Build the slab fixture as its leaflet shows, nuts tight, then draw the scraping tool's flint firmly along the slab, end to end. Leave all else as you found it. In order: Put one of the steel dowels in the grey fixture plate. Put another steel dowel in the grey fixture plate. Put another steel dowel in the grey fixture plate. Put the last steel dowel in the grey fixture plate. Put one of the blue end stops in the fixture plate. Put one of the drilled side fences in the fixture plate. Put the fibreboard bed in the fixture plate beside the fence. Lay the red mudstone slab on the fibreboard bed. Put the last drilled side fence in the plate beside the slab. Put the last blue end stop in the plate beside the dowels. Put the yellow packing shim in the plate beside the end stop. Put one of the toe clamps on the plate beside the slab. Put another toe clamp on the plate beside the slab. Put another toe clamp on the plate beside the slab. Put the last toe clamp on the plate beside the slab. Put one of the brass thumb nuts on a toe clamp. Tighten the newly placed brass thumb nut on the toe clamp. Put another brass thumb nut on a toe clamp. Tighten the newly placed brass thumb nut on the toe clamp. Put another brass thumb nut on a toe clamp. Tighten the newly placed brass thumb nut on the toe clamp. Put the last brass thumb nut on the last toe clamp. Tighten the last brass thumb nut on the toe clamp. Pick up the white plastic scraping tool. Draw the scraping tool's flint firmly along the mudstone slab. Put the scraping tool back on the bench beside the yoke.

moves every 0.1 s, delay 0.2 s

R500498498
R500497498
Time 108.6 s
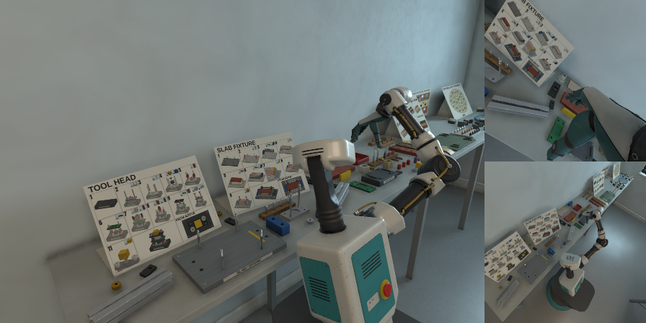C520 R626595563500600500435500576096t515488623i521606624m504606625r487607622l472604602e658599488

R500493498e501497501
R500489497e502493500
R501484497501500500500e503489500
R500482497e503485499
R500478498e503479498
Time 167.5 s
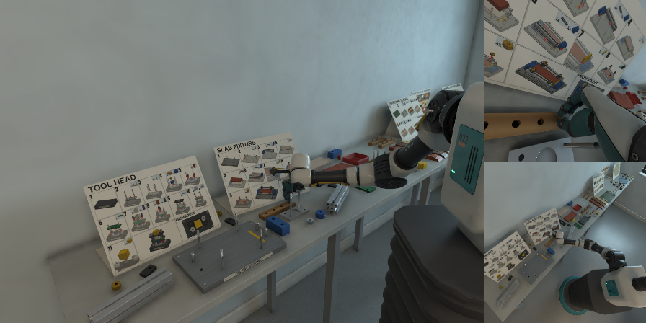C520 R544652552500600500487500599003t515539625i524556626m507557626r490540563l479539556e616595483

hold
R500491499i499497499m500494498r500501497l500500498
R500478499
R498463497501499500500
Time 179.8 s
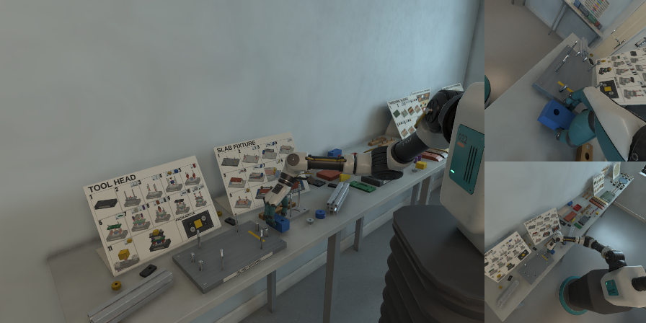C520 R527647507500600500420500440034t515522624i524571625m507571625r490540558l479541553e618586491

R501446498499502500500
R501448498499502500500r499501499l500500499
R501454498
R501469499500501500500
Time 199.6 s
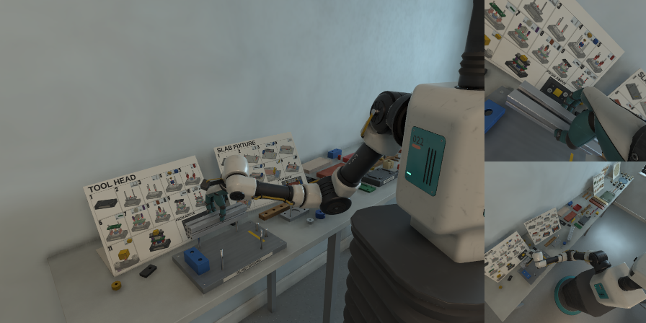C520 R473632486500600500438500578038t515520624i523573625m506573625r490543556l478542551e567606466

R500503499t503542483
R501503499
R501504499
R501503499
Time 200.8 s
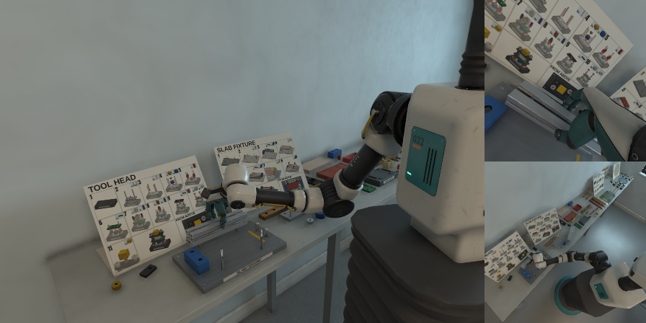C520 R473638486500600500438500578038t514520624i523573625m506573626r490543556l478542551e568608464

R501510499
R500498499
hold
hold
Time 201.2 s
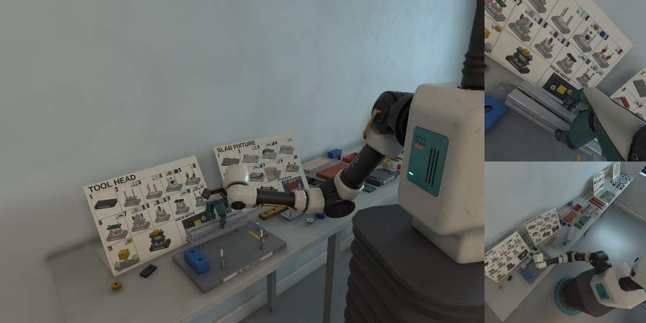C520 R473638486499600500438499578038t514520624i523573625m506573625r490543556l478542551e568608464

hold
hold
hold
R502497499
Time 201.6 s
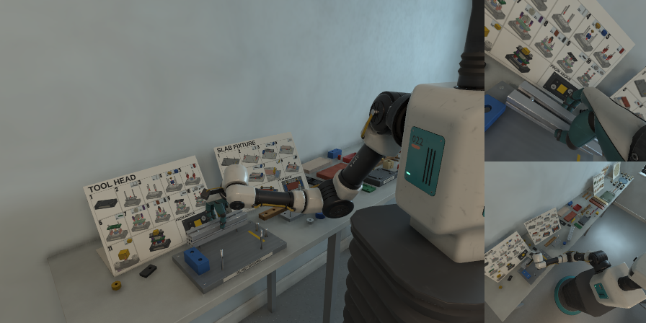C520 R473639486500600500438500578038t514520624i523573625m506573626r490543556l478542551e568608464

R502500499
R502502499
R502504499
R502503499
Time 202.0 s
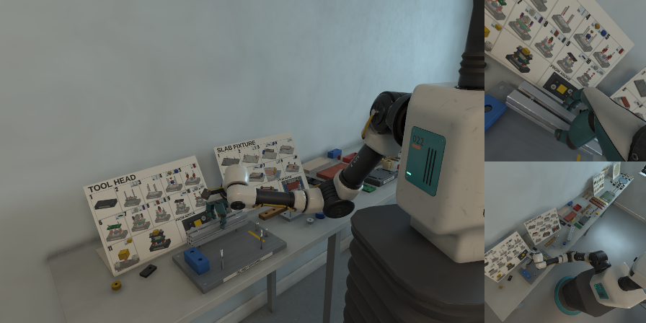C520 R473639486500600500438500578038t514520624i523573625m506573626r490543556l478542551e568608464

R502504499
R502504499
R502504499
R502504499
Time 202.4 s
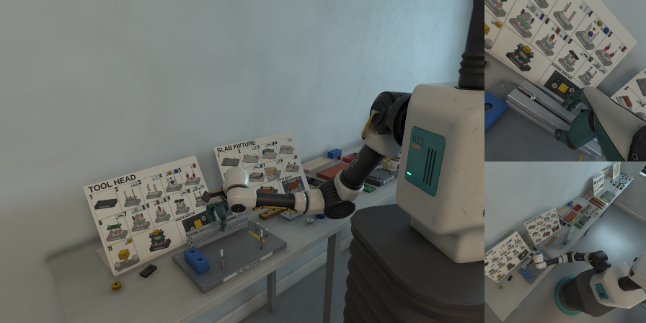C520 R473641486500600500438500578038t515520624i523573625m506573626r490543556l478542551e569608463

R502504499
R502504499
R502504499
R502504499
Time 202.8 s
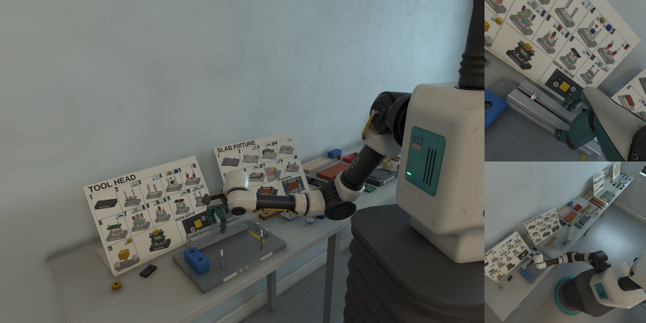C520 R473644486500600500438500578038t515520624i523573625m506573626r490543556l478542551e569609463

R502504499
R502502499
hold
R502499499
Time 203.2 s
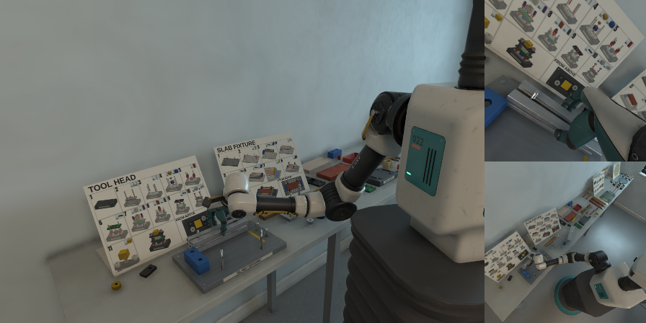C520 R473646486500600500438500578038t515520624i523573625m506573626r490543556l478542551e569609462

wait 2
R502499499t502533490i499482496m500483494
Rt500512498i500494499m500494498
Rt500499500i500501500m500501500
Rt500497500i499503500m500503500
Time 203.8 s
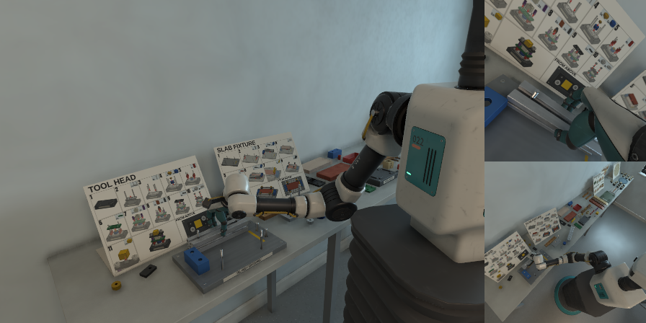C520 R473646486500600500438500578039t515519624i524573625m506573626r490543556l478542551e569609462

Rt500496500i499505500m500505500
Rt500488500i500512500m500511500r500498504l500498504
Rt500491500m500509500l500499503
Rt500496500i501504500m500504500r500498507l501498506
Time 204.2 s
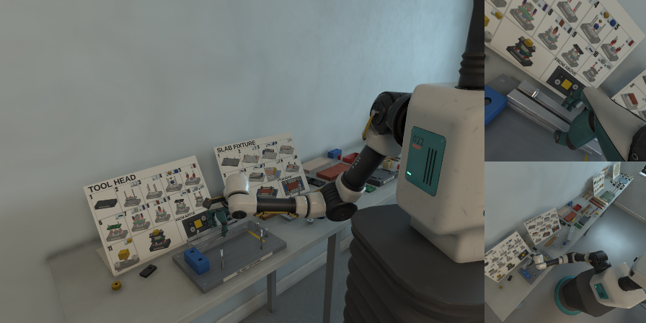C520 R474646486500600500438500578047t515516624i523578625m506578626r490543556l478542551e570609462

Ri500498500r500500504l501499502
Ri500497500r500500504l500500502
Rt500501500r500500502l500500502
Rr500500502l500500503
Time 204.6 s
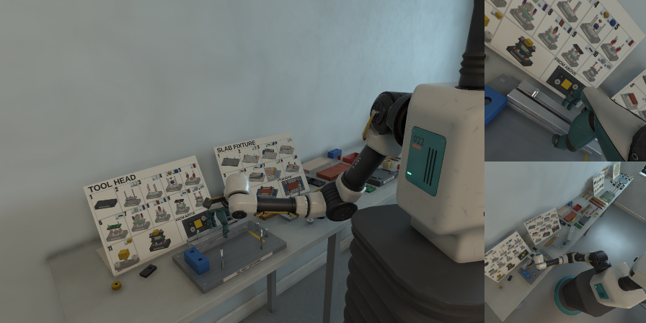C520 R474646486500600500438500578060t515509624i524584625m506584626r490541562l478539556e570609462

Rr500500502l501500502
Rl501500502
R500490499t500488500i500512500m500512499r500499501
R501476499t500478499i500522499m500522500r500499501
R505462496500497500500
R512457491500493500500
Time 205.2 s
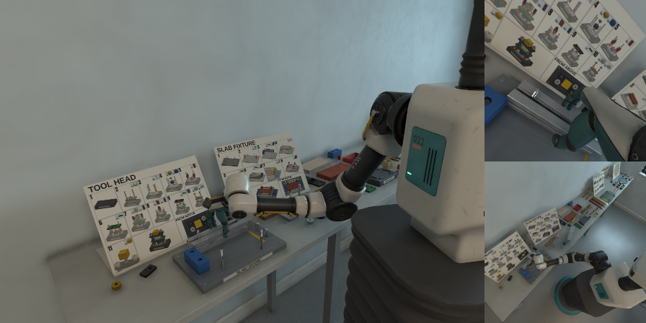C520 R474646486500600500438500578063t515508624i524586626m506586626r490541566l479539559e570609462

R519457485501489501500m500503499
R524459482501486501500
R526462480501485501500
R526465480501485501500
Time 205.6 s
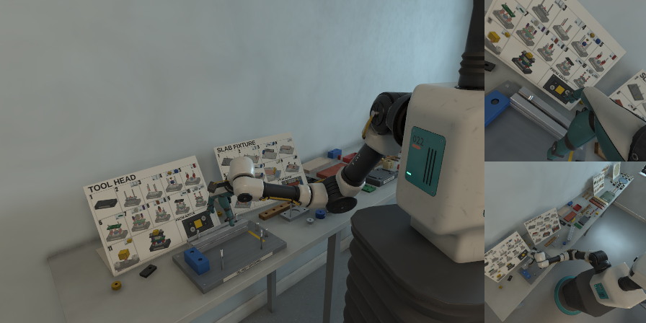C520 R478630483499600501432499573096t515488623i524606624m506606626r490540566l479539560e573606470

R520473483501488501500
R510486490500493500500
hold
hold
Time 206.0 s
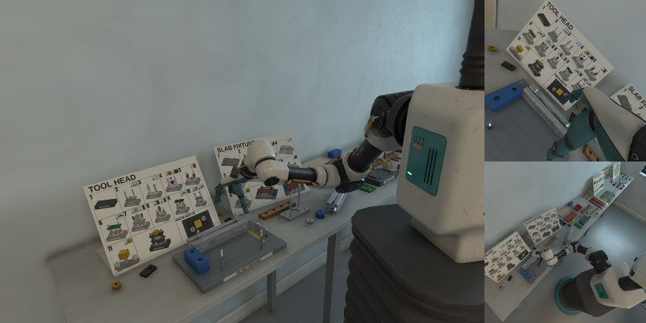C520 R488617477496600502419496558096t515488623i524605624m506606625r490540566l479539560e582596485

hold
hold
hold
R499499498
